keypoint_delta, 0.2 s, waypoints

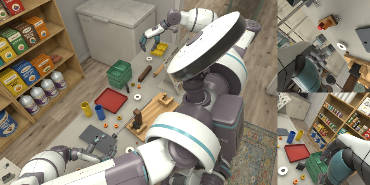R 24 756 1033, -21 98 -4, -97 -21 -10, 34, tips 21 31 153, 33 85 155, 9 85 154. L -218 932 445, 69 0 72, -63 -49 60, 62, tips 22 -17 153, 33 -99 155, 9 -99 154. Base. Camera 1907, -4 76 65, 100 6 0

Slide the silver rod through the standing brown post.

R500500500500500500500500500t500500500i500499500m500500500 L499500501500500500500500501t500500500i500500500m500500500 B500500500
